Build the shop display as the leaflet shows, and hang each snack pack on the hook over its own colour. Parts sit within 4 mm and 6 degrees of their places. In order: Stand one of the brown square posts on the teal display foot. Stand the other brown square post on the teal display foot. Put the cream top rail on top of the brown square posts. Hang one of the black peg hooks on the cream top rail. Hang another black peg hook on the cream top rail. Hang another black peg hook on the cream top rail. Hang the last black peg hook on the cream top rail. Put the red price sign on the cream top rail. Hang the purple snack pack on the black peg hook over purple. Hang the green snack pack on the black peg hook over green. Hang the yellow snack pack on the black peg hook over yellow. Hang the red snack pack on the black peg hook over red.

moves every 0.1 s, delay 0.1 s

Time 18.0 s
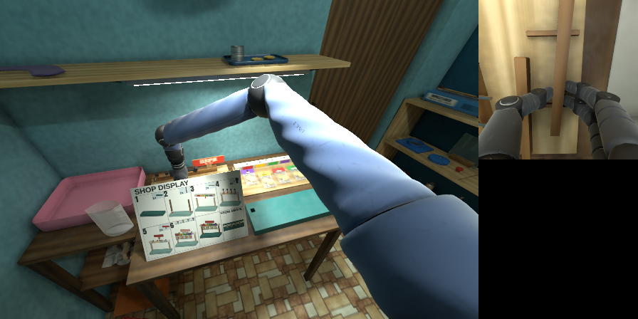C538 R428681410500600499518499402014t500482676i515518677m485518678e520545377 E489537

R499490499
R500479498500500501500
R505466496499500505500
R512457493498500510500e548478507
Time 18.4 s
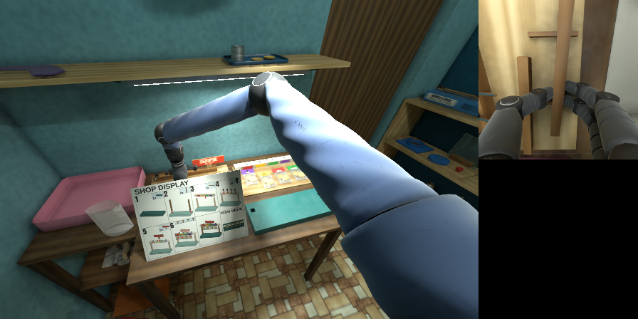C538 R428676409499600499518499402014t500482676i515518677m485518678e526540378 E489537

R521457492497499513500e562474506
R527462491496499515500e572483505
R530468492495498515500e578495503
R533472496495498516500e581503500
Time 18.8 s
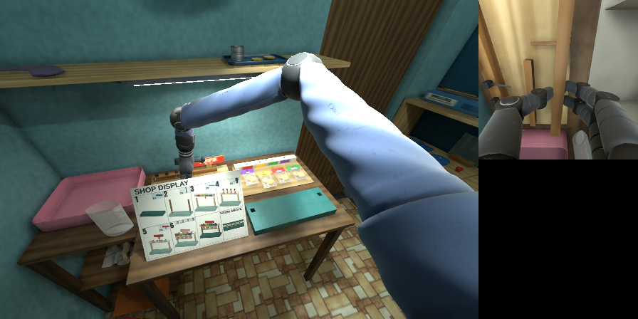C538 R437659407480598496519499402014t500482676i515518677m485518678e555531380 E489537

R534475498495498516500
R536476500495498516500
R538478501495498517500
R540481504496498518500
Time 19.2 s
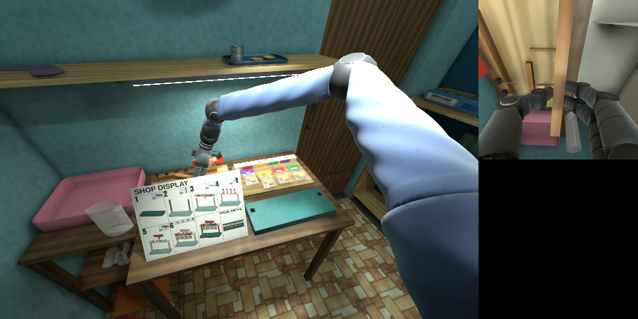C538 R451648406459591490522499402014t500482676i515518677m485518678e588535377 E489537

R541482505496498519500e577523479
R544483506495498520500
R545484507495498521500
R550485506495498522500
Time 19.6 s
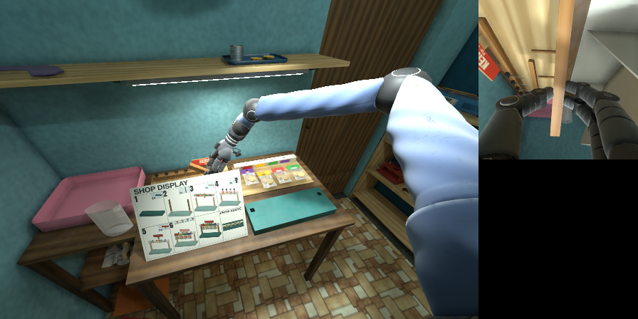C538 R468640409437576484524499403014t500482676i515518677m485518678e618544367 E489537

R555486504494498524500e567537463
R557487498494498525500e563537460
R558490490495498525500
R555495478495499525500
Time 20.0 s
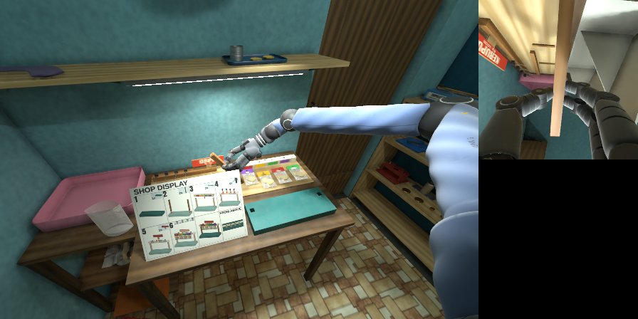C538 R491635410416550478526501404014t500482676i515518677m485518678e645559350 E489537

R550498466494499525500
R541502456495499523500
R532505451495499522500e533534457
R522508452496499519500
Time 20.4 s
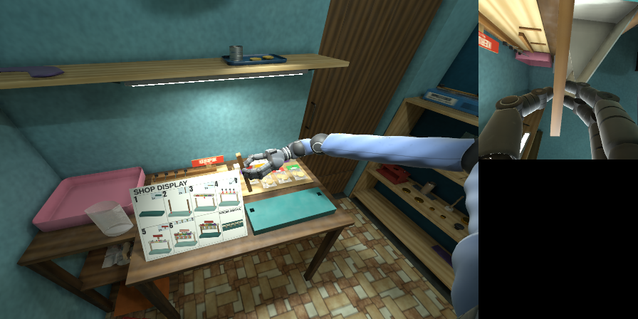C538 R510634395405519475526504404014t500482676i515518677m485518678e663573330 E489537

R513509460497499515500
R506510473498499510500
R503512486
R500510494
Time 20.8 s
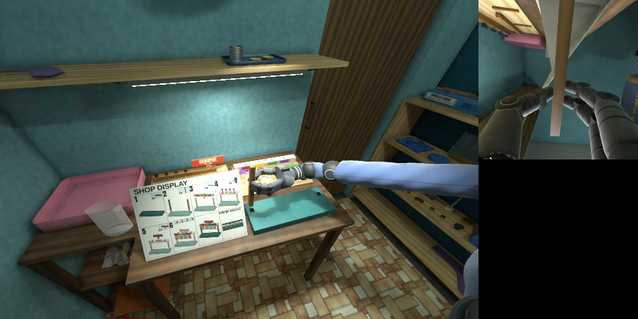C538 R515637382403501474526505404013t500482676i515518677m485518678e667580323 E489537

R499506498
R499503498
hold
hold
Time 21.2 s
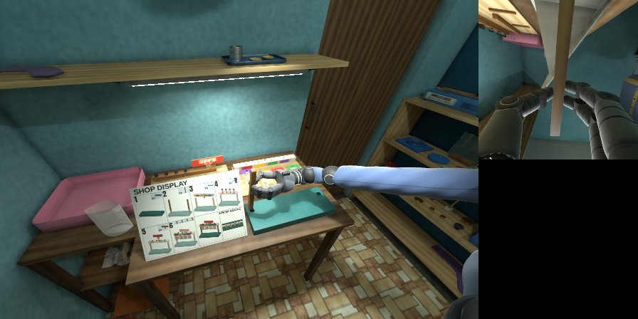C538 R515640381404500473527505404013t500482676i515518677m485518678e667581323 E489537

hold
hold
Rt500526487i500478490
hold
R498498499
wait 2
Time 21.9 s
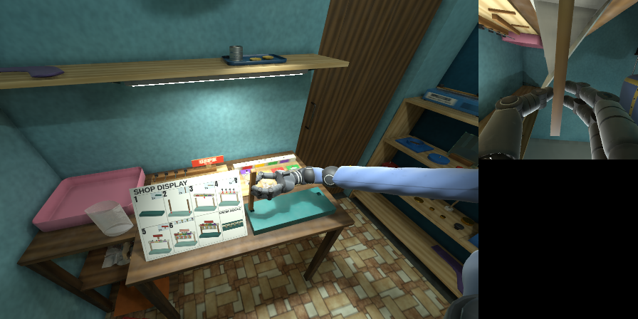C538 R515640381404500473527505404013t500482676i515518677m485518678e667581323 E489537

hold
R500499499499500500500
R501501501499499500500
R502502502499498500500
R502502502498497499500
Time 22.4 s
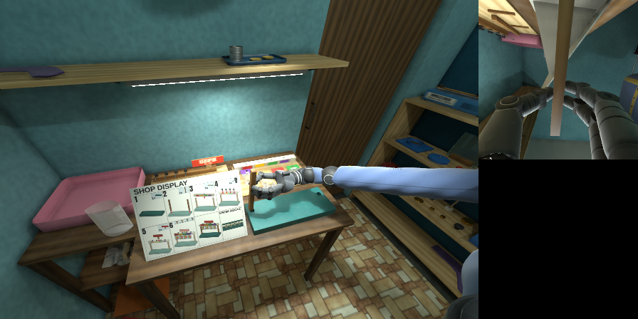C538 R516641382404500472528504404013t500482676i515518677m485518678e666582324 E489537

R502502502498497499500
R502502501
R501502499
R499502498
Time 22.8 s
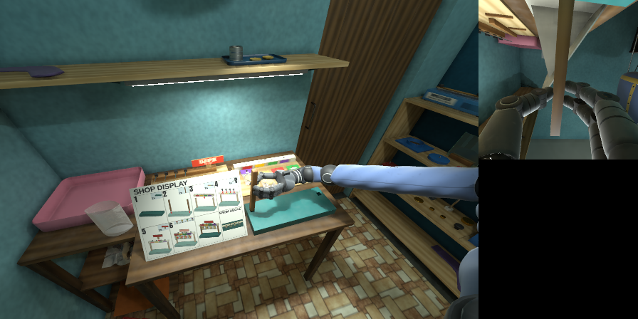C538 R517642382405500470530501405013t500482676i515518677m485518678e665582325 E489537

R499503499
R499503499
R499504499
R499504499
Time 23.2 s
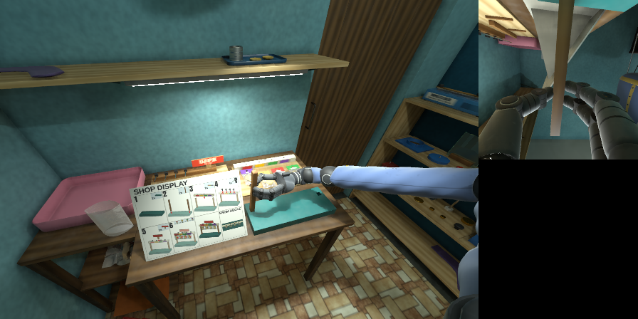C538 R517644382405500470530502405013t500482676i515518677m485518678e665583325 E489537

R499504499
R499504499
R499504499
R500504499
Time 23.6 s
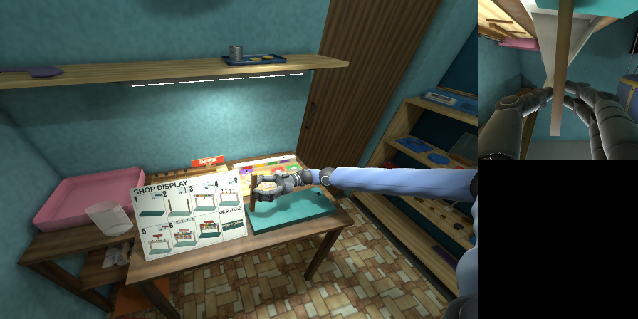C538 R517647382405500470530501405013t500482676i515518677m485518678e664584326 E489537

R500504499
R499505499
R499505498
R499504498
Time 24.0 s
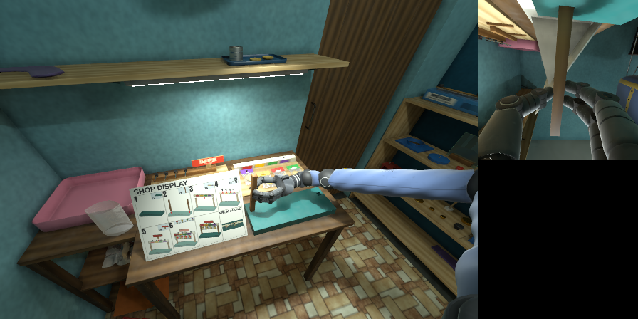C538 R517649382405500470530501405013t500482676i515518677m485518678e664585326 E489537

R499504499
R499503499
R499502499
R499501499
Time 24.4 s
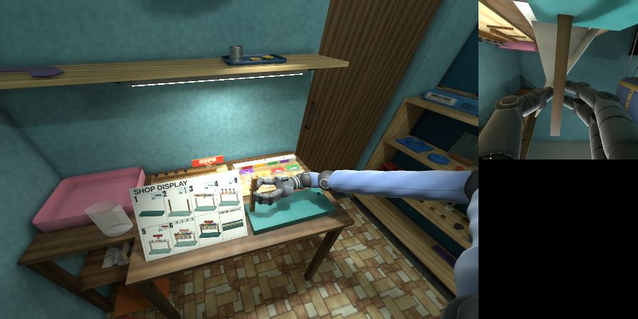C538 R517651382405500470530502405013t500482676i515518677m485517678e663586327 E489537

hold
R499499499
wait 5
R500498499t500523489i500480491m500479492
R501498500t500511496i500491497m500490497
R502497500t500499500i500501500m500501500
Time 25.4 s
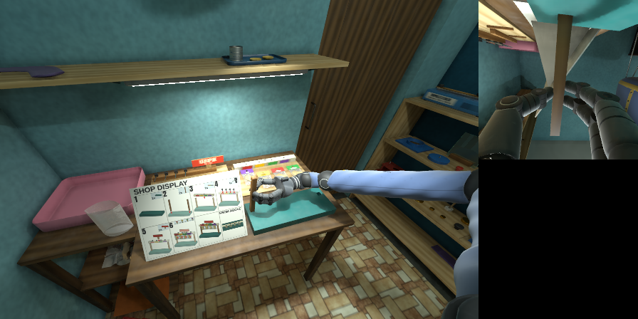C538 R517651382405500470530501405014t500482676i515518677m485518678e663586327 E489537

R504496500t500498500i500502500m500502500
R510493502t500498500i500503500m500503500
R517490505t500497500i500503500m500503500
R523488509t500490500i500509500m500510500
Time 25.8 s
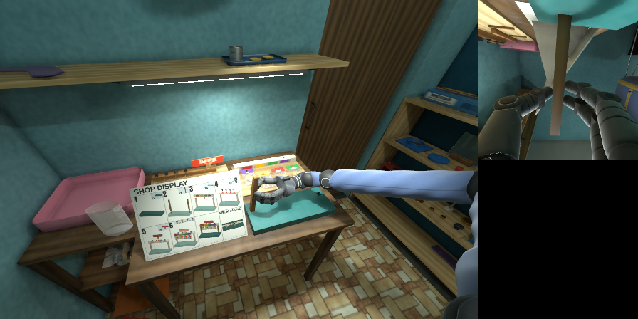C538 R520649383405500470530502405019t500479676i515521677m485520678e665584325 E489537

R525488513t500485500i500513500m500515500
R520491526499500499500i500512500
R511496541
R495501551498499500500
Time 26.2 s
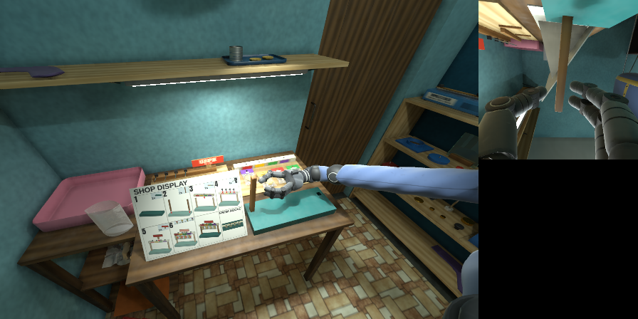C538 R530646393405500470530500405047t500465676i515533678m485534678e664583326 E489537

R481506554498499499500
R467508550499500495500
R457508543501501490500
R448506533503501485500
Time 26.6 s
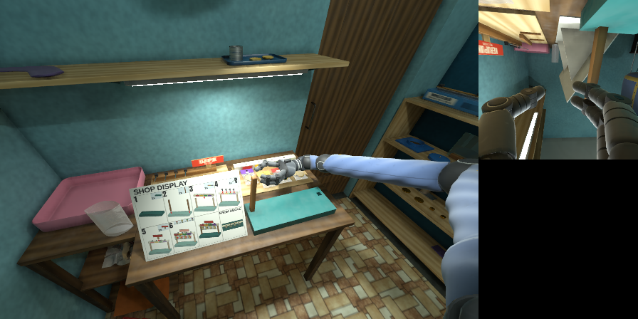C538 R521649414405504469531497405050t500463676i515535678m485536678e649586342 E489537

R443505524504501481500
R440504517505501477500
R438504511506500475500
R437503505506500474500
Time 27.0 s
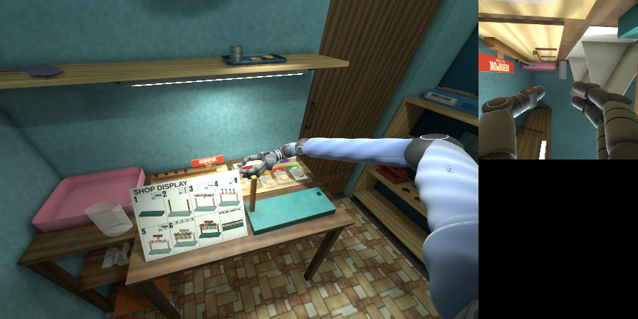C538 R498653424410530470530494405050t500463676i515535678m485536678e631571359 E489537

R437503500506501474500
R436502497507501473500
R437502494508501473500e430461530
R436501493508501473500e425475528
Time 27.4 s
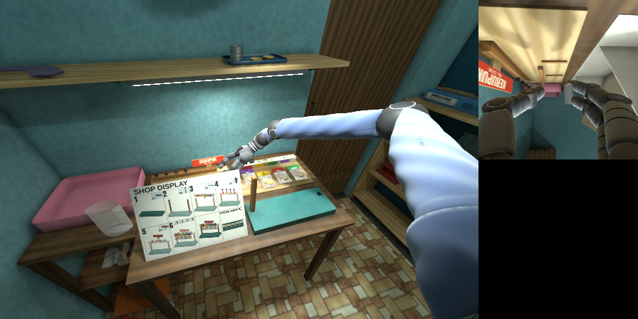C538 R471656425427563474527491404050t500463676i515535678m485536678e606554373 E489537

R438502491508501474500e422492524
R442501490508500477500e423500520
R448501490507500479500e421494515
R452501490506501481500
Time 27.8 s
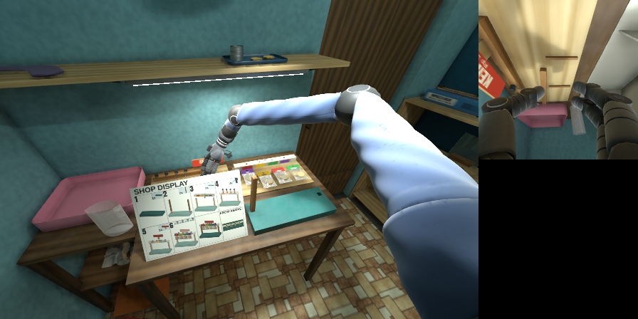C538 R448658422452586482523493403050t500463676i515535678m485536678e576551381 E489537

R454502491506501483500
R456502492506501484500
R458503492506501484500
R459504494505501486500
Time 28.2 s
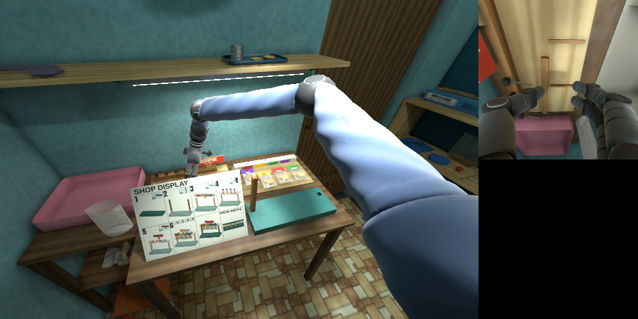C538 R430660419474596489521495402050t500463676i515535678m485536678e543544381 E489537

R460506495505501487500
R462508496505501487500
R464512498505501488500
R468519501505501488500
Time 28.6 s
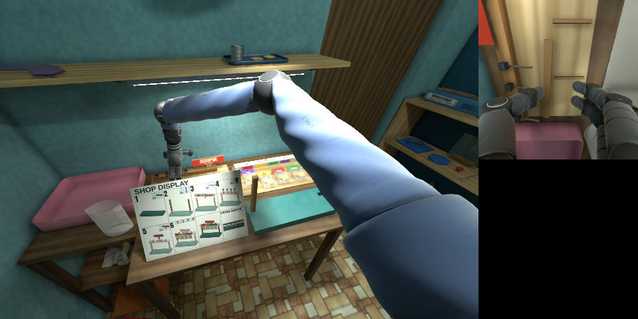C538 R415663418493600496519497402050t500463676i515535678m485536678e512543375 E489537

R475523501504500490500
R484522500503500494500
R495517500502500497500
R500510499
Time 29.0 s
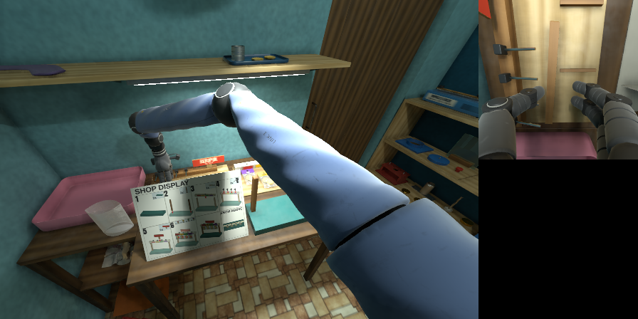C538 R407672419505600500519499402050t500463676i515535678m485536678e494550368 E489537

R501505498
hold
R500500499
hold
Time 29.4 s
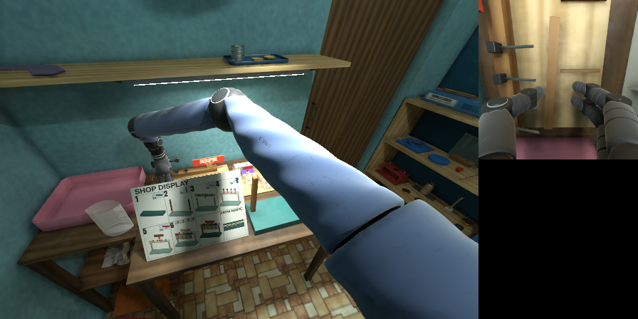C538 R407674419505600500519499402050t500463676i515535678m485536678e493551368 E489537

hold
hold
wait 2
R501498499
hold
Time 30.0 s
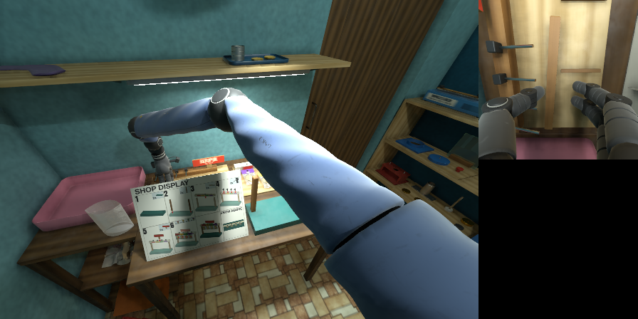C538 R407675419505600500519499402050t500463676i515535678m485536678e493551368 E489537

hold
hold
R498500502500500501500
R497501506499501503500
R496500507499501504500
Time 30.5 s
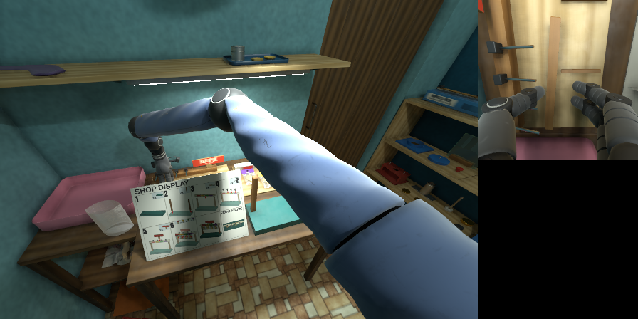C538 R407675420504600500519499402050t500463676i515535678m485536678e493552368 E489537

R497500506
R498499503500500502500
R499499501
hold
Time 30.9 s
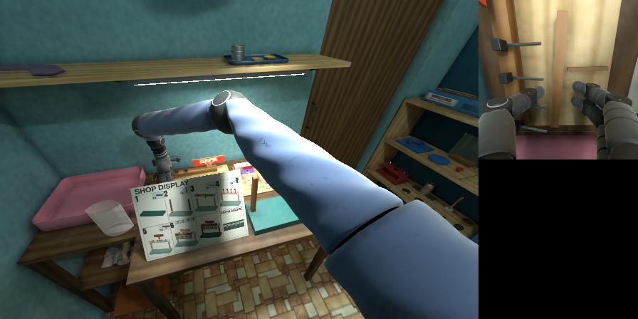C538 R405675422500600499518499402050t500463676i515535678m485536678e494553368 E489537

hold
hold
R499506499500501501500t500504501i500496501m500495500
R498514499e496511498
R499517499t500504500i500496500m500495500e493514498
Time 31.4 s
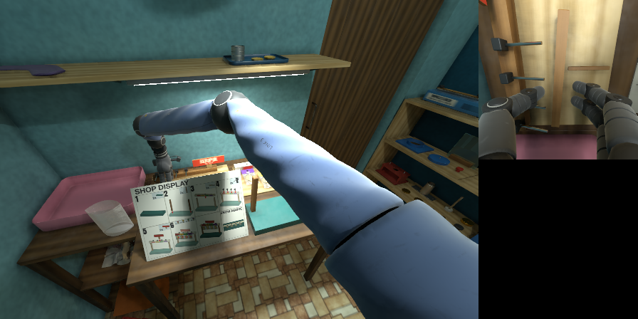C538 R405677423499600499517499401046t500465677i515534678m485534678e494554368 E489537

R499515499t500506500i500494500m500495500e494514499
R500507500501500501500t500506500i500494500m500495500e496509499
Rt500505500i500495500m500495500
Rt500505500i500495500m500495500
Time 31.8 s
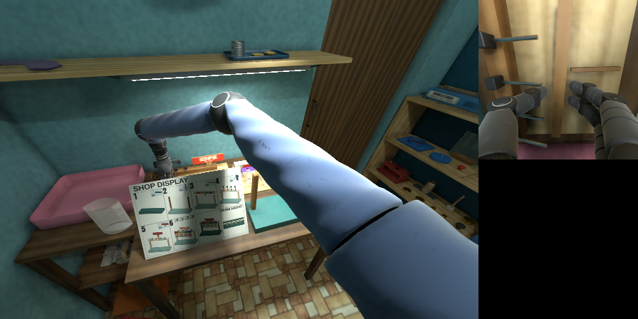C538 R405680422499600499517499402033t500472677i515527678m485528678e494554368 E489537

Rt500505500i500495500m500495500
Rt500505500i500495500m500495500
R500498499t500505500i500495500m500495500
Rt500505500i500495500m500495500
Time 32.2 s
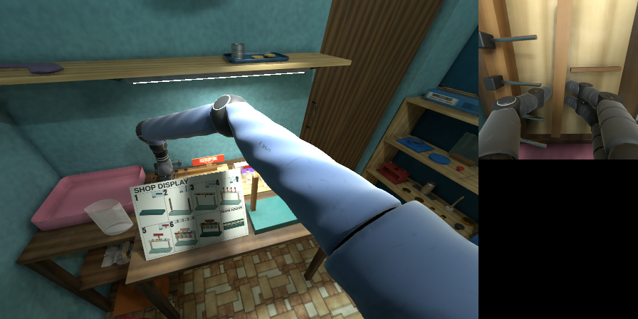C538 R405681423499600499517500402022t500477677i515522678m485522678e494555368 E489537

Rt500505500i500495500m500495500
Rt500501500i500499500m500499500
Rt500511495i500492496m500491496
Rt500522490i500483493m500483493
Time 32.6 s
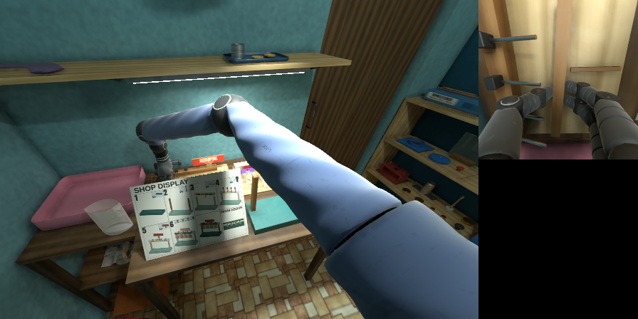C538 R405681423498600500517500402016t500480677i515519678m485519678e494555368 E489537

Rt500529485i500477490m500477490
R500496499
R500487499m500477490
R501477497
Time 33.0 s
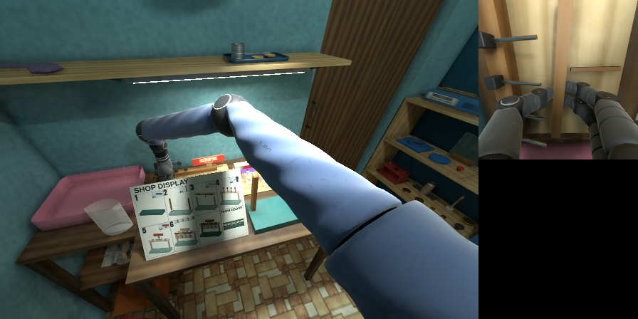C538 R405679423498600500517500402014t500482676i515519678m485518678e494554368 E489537

R506470492
R512467486
R524469481499500502500e538471513
R534471478498500505500e558472518
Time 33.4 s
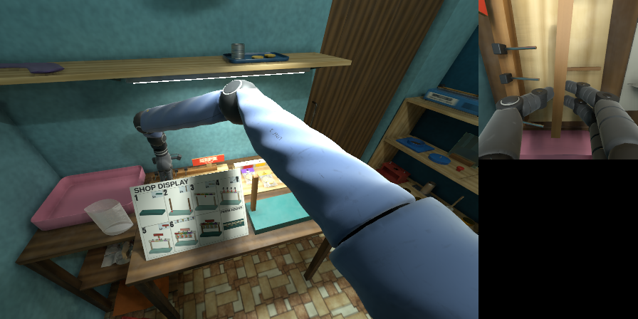C538 R410667418497600500517501401014t500482676i515519678m485518678e506543373 E489537

R541474481497500508500e567471517
R546478487496500509500e571476514
R548480491496500509500e573484511
R549483494496500510500
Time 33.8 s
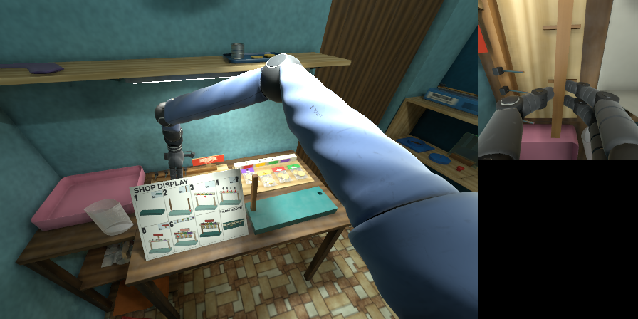C538 R428657412485599498517500401013t500482676i515519678m485518678e536531379 E489537

R549484497496499511500
R550486501496499511500
R551487504496499511500e576507497
R553488505496499511500e578508492
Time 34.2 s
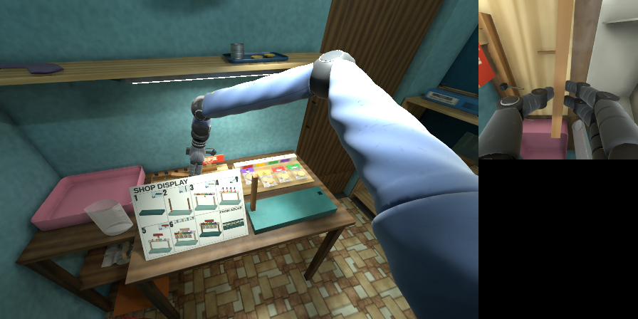C538 R448651412470595493518499402013t500483676i515519678m485518678e570531379 E489537

R554488507496499512500e579513488
R556489508496499513500e578517484
R558490510496499514500e577517479
R559490510496499515500
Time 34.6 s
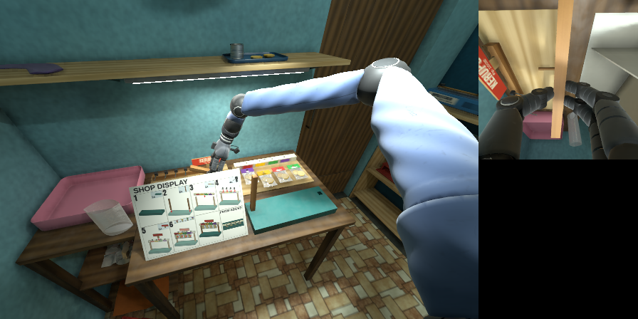C538 R471646416453588489519498402013t500483676i515519678m485518678e603536372 E489537

R560490510496498515500
R561490510496498515500
R562491510496499516500e556517469
R563492510496499516500e550513469
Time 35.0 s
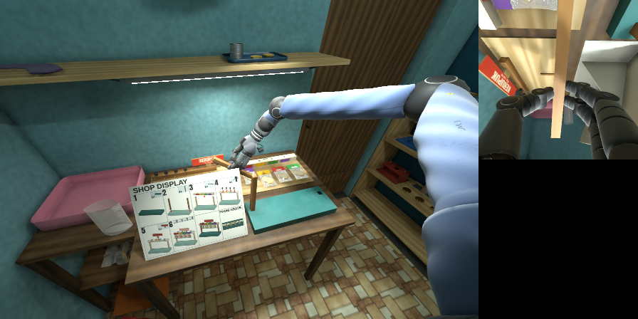C538 R497642421435574483522497402013t500483676i515519678m485518678e630544359 E489537

R562492509497499516500e546516469
R562494507496499515500e539519472
R562494506496499515500
R562494504496499515500
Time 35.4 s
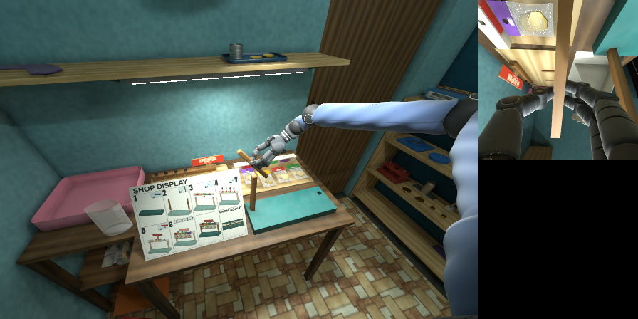C538 R523640424421557479523498403013t500483676i515519678m485518678e648551346 E489537

R562495502496499515500
R563495500496499515500
R562495497497499515500
R562495495497499515500
